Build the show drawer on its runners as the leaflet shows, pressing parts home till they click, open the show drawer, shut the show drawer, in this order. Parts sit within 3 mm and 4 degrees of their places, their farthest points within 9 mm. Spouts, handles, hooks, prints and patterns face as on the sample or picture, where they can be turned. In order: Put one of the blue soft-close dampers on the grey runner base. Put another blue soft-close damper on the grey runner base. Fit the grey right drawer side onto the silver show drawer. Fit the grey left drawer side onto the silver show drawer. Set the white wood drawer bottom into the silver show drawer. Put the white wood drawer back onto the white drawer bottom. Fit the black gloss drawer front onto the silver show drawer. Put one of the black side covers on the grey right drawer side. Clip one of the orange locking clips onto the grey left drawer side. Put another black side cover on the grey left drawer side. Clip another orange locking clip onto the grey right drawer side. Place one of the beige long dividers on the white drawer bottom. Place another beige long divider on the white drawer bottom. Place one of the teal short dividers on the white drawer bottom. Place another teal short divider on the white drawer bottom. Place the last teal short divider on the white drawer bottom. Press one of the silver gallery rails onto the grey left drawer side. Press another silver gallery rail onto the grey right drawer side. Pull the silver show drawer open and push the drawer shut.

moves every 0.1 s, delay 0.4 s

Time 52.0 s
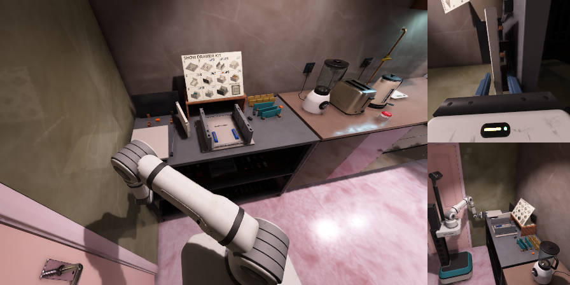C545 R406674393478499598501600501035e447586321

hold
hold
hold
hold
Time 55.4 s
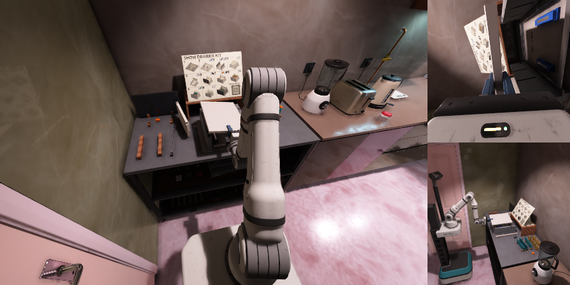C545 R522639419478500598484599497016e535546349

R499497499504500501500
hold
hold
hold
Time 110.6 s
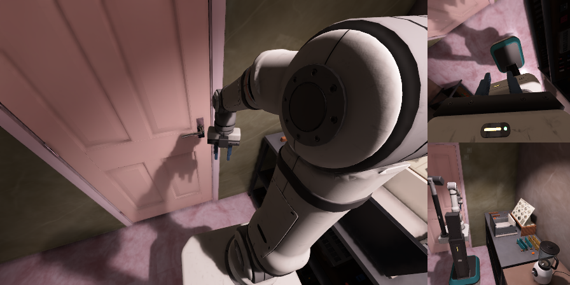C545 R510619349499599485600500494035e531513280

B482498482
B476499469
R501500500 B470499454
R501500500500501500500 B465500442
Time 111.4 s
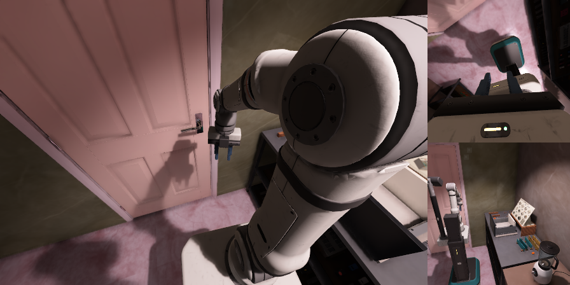C545 R510618349498599485600501493035e530513282

B445505405
B444506403
B443507402
B444507405
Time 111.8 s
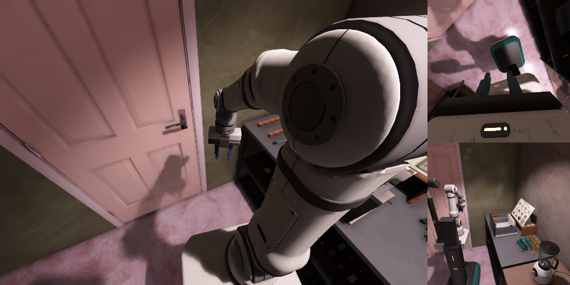C545 R510618350498599485600501493035e530513280

B444508405
B445510408
B447511414
B452510422
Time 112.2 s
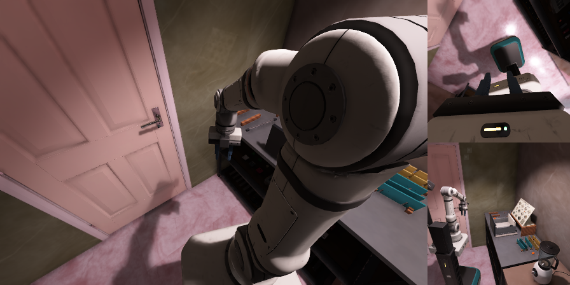C545 R510618350498599485600501493035e530513280

R501501503 B454511433
B456513448
R496499496 B463510461
B469509471
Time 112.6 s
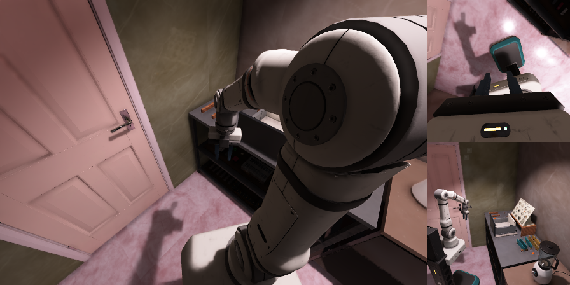C545 R510618350498599485600501493035e530513280

B473511482
R496499497 B479511488
B486510495
B492511503
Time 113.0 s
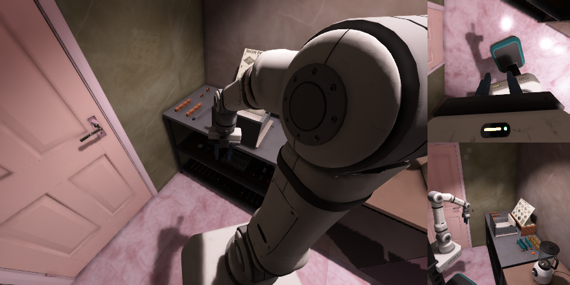C545 R510619349498599484600501493035e529513280

hold
hold
hold
hold
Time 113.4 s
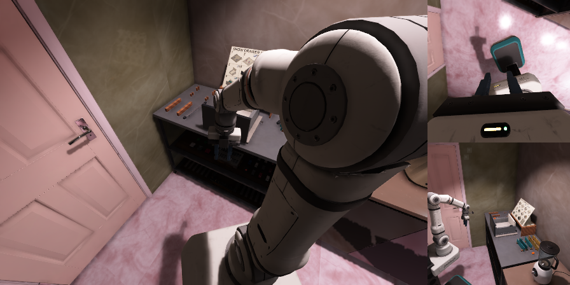C545 R510618349498599485600501493035e530513280

hold
hold
hold
hold
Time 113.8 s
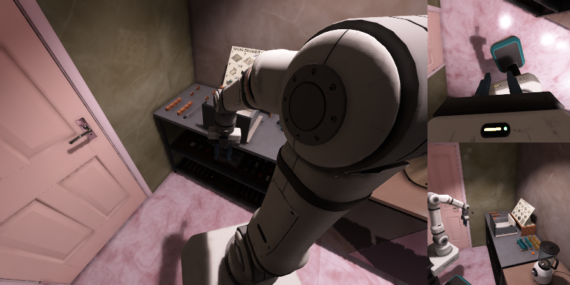C545 R510619349498599485600501493035e530513280

B500500500
B502500498
B507500492
B513500484
B520499472
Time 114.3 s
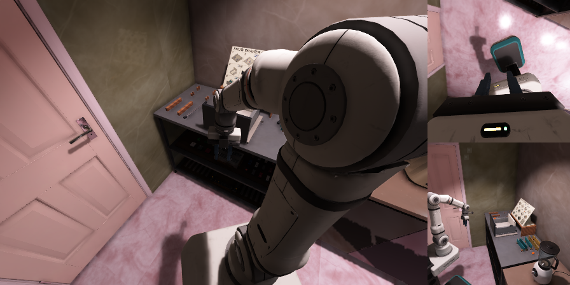C545 R510619349498599485600501493035e530513280

B526499457
R501500501 B532498444
R501500501 B537497432
B542496423
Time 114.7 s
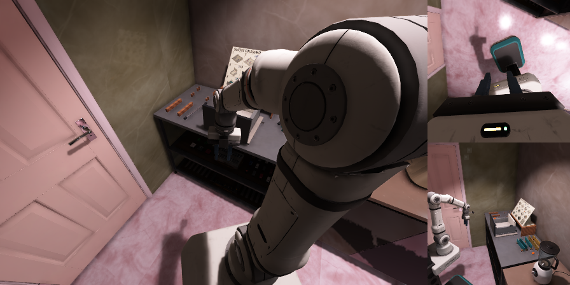C545 R510618350498599485600501493035e530513279

B545494416
B549493411
R501500500 B552492409
B553491410
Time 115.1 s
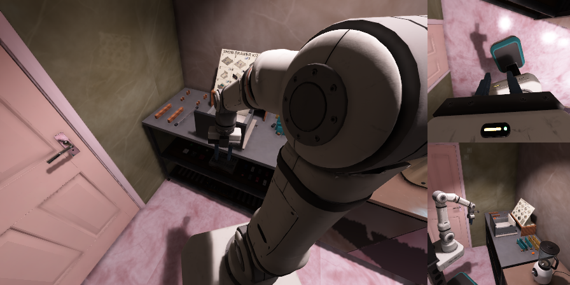C545 R510618350498599485600501493035e530513280

B553491412
B553489414
B553487423
B548490431
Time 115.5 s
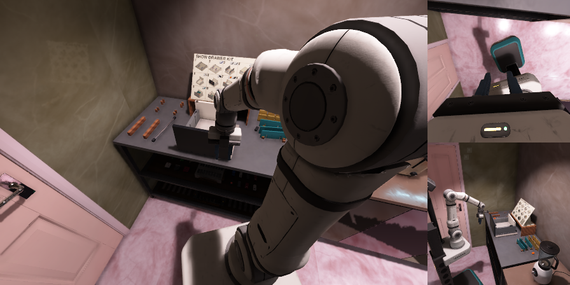C545 R510619349498599485600501493035e530513279

B546488439
B545485457
B539486462
R499500499 B531486466
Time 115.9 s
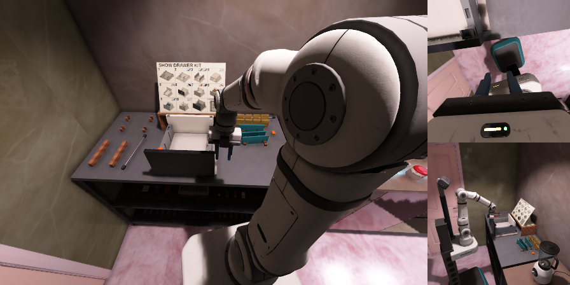C545 R510619349498599484600501493035e530513279

B526484477
B520483484
R500500501 B513483489
R498499497 B508482498
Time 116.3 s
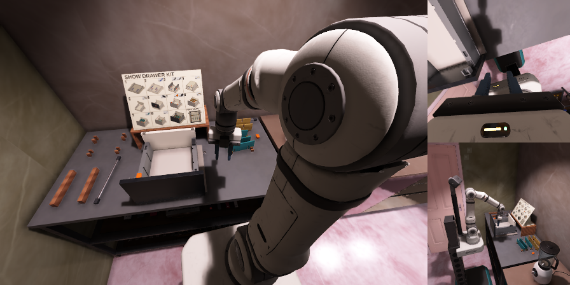C545 R510618350498599485600501493035e531513281

hold
hold
hold
hold
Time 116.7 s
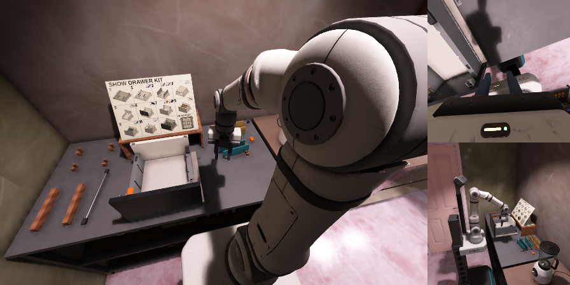C545 R510618350498599485600500493035e531513280

hold
R500496505 B500500500
R499495511
R498504525
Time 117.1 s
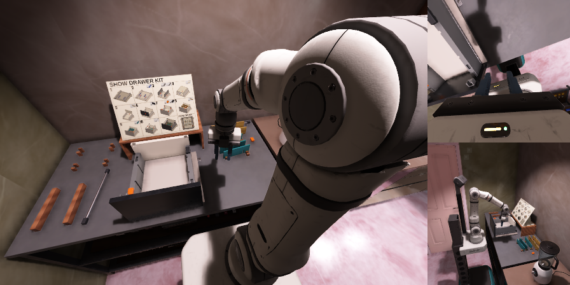C545 R510618350498599485600501493035e530513280

R497517539
R496526548
R496530550
R496532549
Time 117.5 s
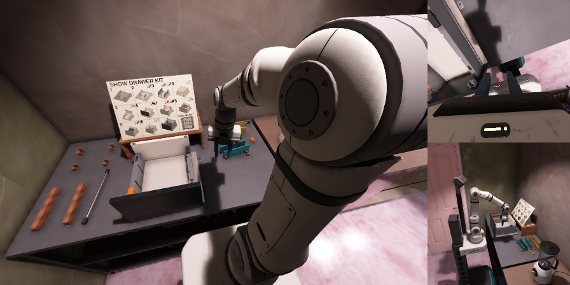C545 R509618355498599485600501493035e529513285

R496533550501499500500
R496533551
R496533550
R497534549
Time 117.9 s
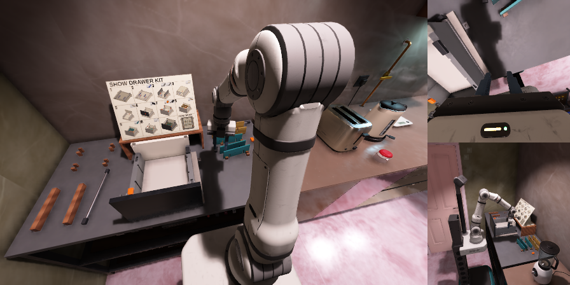C545 R507630375498599484600500493035e524519309

R497535548
R497537546
R498540543
R499543534
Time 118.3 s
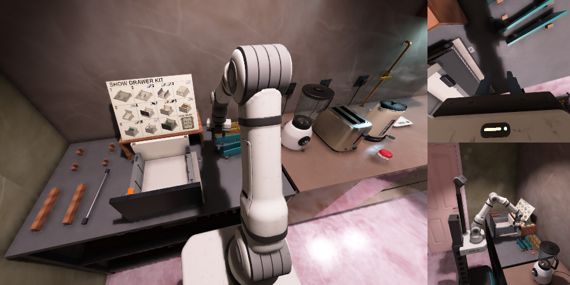C545 R506645396499599484600500494035e521531331

R500543523
R500533511
R500521503
R500509500
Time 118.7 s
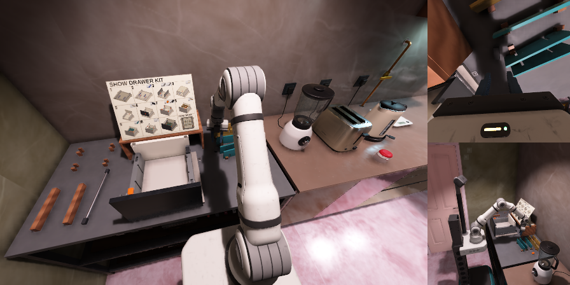C545 R504665415499599484600500494035e518548349

hold
hold
hold
hold
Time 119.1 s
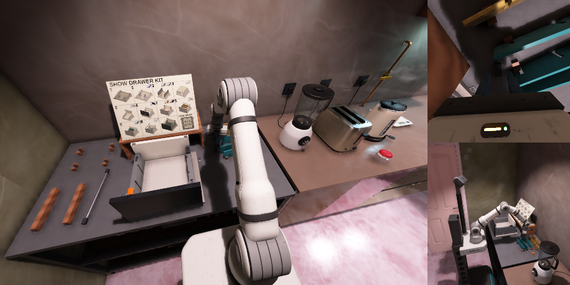C545 R504673417499599485600500494035e518555355

R499508498500501500500
R498515496
R498518496
R499515497
R500508499
hold
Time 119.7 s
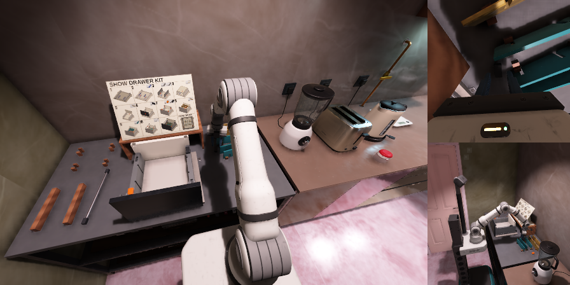C545 R504675416498599485600501493035e517556355

hold
R500500499500500500464
hold
R500500500
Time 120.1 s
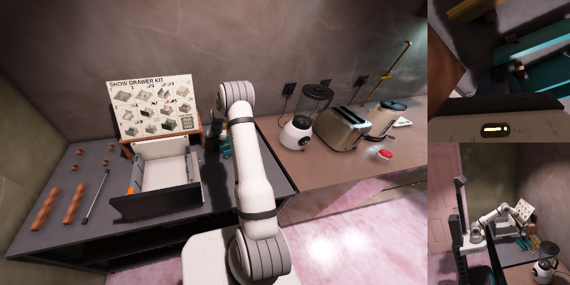C545 R504680415498599485600501493035e517558357

hold
hold
hold
hold
hold
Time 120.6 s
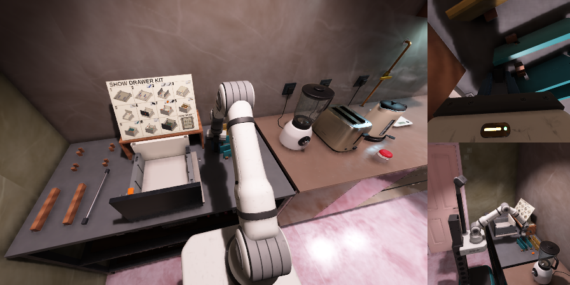C545 R504680415498599485600501493020e517558357

R500490500
R500478500
R499461499
R498448498500500501500
R495440497
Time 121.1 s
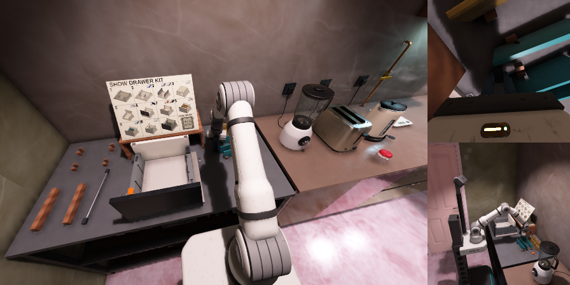C545 R504677415498599485600501493018e517557356

R490440494499499502500
R481443490499498502500
R473448486500497502500
R465456481500496502500
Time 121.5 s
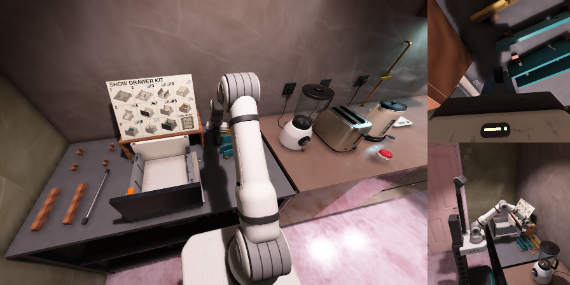C545 R503658415497599485600501493018e518546348

R457464477499496502500
R451474476499495502500
R448481474500494501500
R447487473500495501500
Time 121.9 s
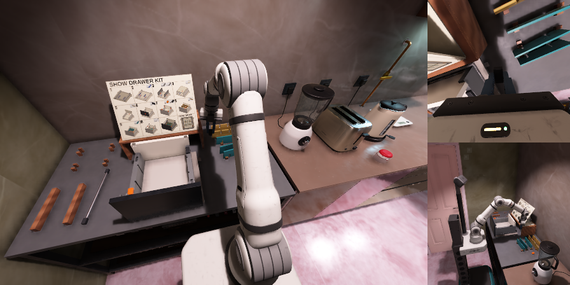C545 R492636409495599485600504497018e516536337

R446491473499495501500
R445496474499494501500
R444499475500494500500
R444502475500495500500
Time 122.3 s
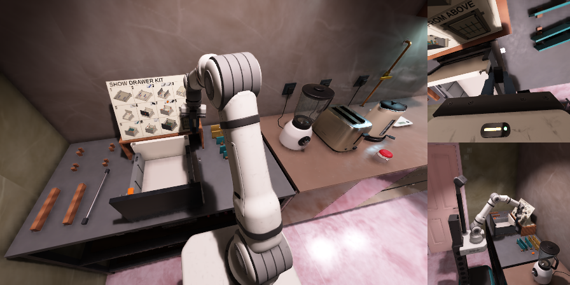C545 R467626396495599484600506505018e508532328

R444504476500495500500
R444508478500495499500
R444511479501496499500
R445515480501496499500
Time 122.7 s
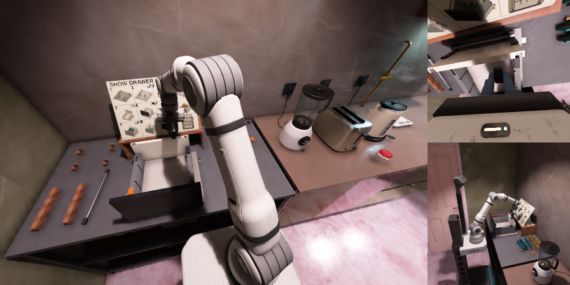C545 R447626386497599484599505513018e498533324

R446519483500496499500
R452526487500497498500
R461531492501498498500
R477527496
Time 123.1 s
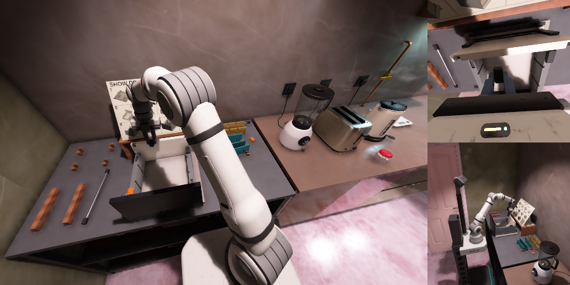C545 R420632376500599484598503520018e484540323

R490519498
R498510500
R500503500
hold
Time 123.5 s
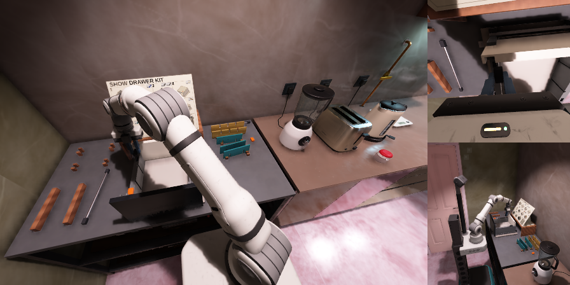C545 R406642372503599485597500523018e472551325

hold
hold
R500502499
R500505498
R500509499
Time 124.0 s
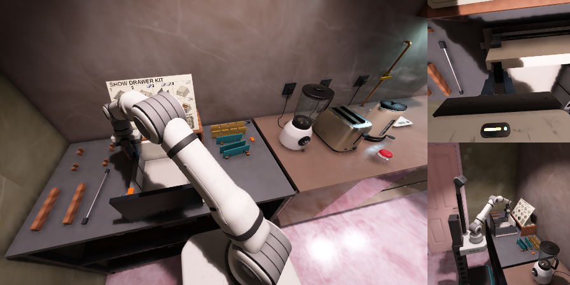C545 R406645372503599485597501523018e471552325

R500510500
R501507500
hold
hold
hold
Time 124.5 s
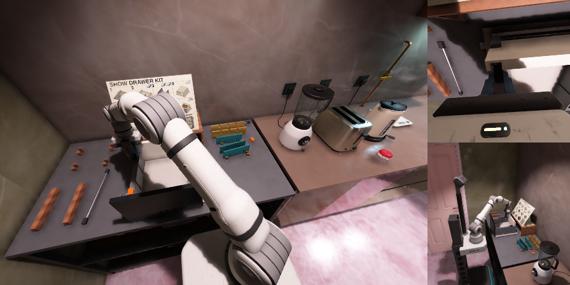C545 R406648372503599485597501523019e470553326

R500503500
R500507500
R500511499
R500515499
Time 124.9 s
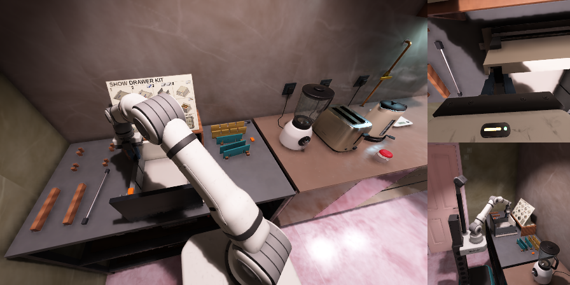C545 R406649372503599485597501523018e470553326

R501517499499500499500
R501520499
hold
hold
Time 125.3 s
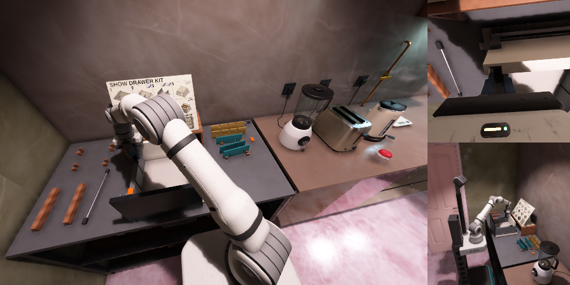C545 R405649372502599485597501523018e469554326

R501510500
R501502500500500499510
R501500500
hold
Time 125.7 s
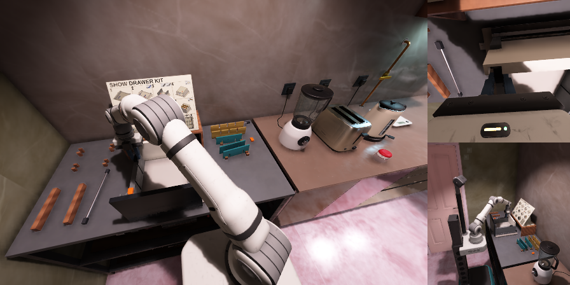C545 R405649372502599485597501522018e469554327

R500498500
R499497500
R500490500
R502481500
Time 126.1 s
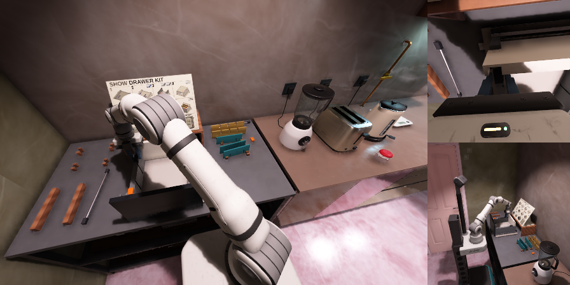C545 R406649372503599485597501522028e470553326

R512475500
R524475501500499500507
R541482505501499500500
R555490508
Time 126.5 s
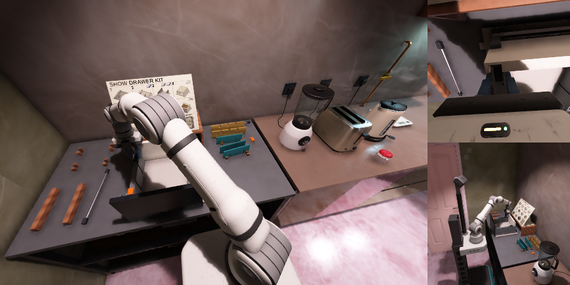C545 R406645372503599485597500522028e471552325

R561496510501500501500
R561500513502499501500
R560503515
R560505516
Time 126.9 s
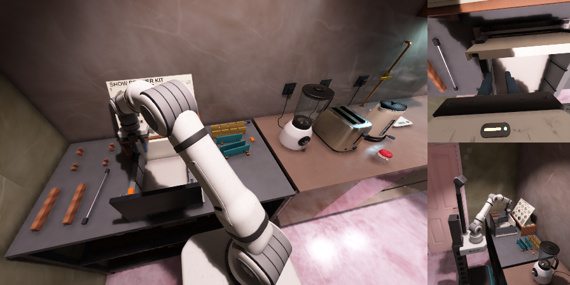C545 R425637375502599486597501523028e482541323

R560506517502500499500
R560506518
R559506518502499500500
R558507520
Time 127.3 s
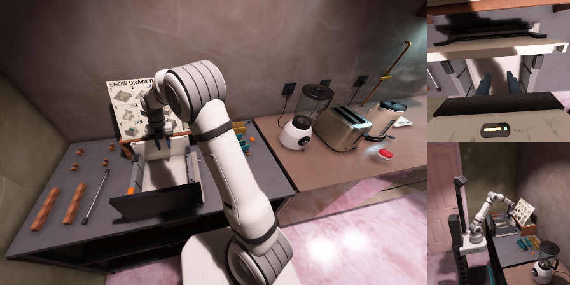C545 R448638381502599488597501524035e496533323

R558508521
R558509522502500500500
R558509522
R557509523502499500500
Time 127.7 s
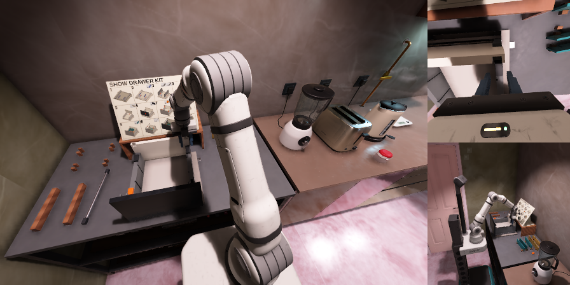C545 R476642390501600491597501525035e507530325

R556510525
R556510526502500499500
R556510526502500500500
R555511526502499500500
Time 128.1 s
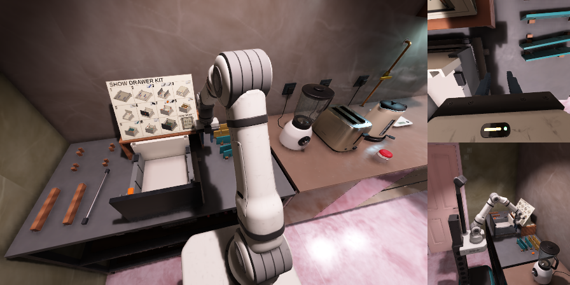C545 R498645399501600492597501526035e517531330

R554512528
R553514529502500500500
R553515530502500500500
R552516530502500500500
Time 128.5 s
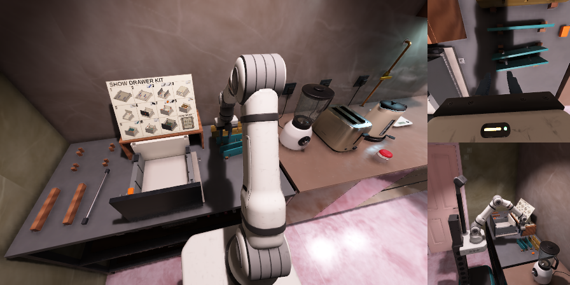C545 R525650412500600495596501527035e527536338

R550519531502500500500
R547522532503499500500
R541527530
R533531525502500499500
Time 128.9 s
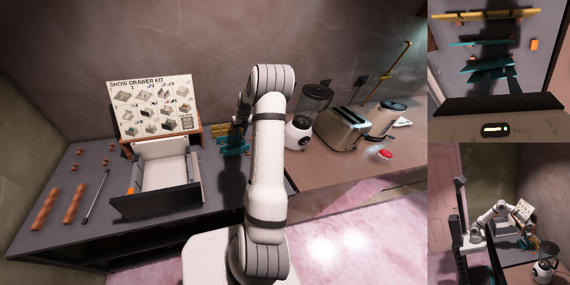C545 R544656423500600497596501527035e538545348

R519528516
R508521508501500500500
R501510502
hold
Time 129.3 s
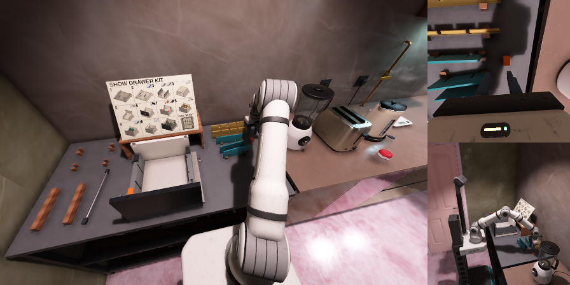C545 R562667436500600499596501527035e547560358

hold
hold
R500500500
R500504501500501500500
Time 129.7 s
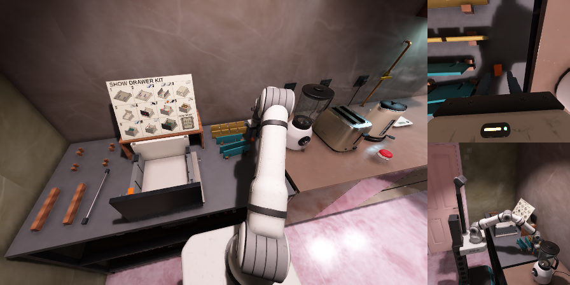C545 R564673438499600500596501527035e549564360

R499512501500502500500
R498517501500503500500
R499516501
R500511500
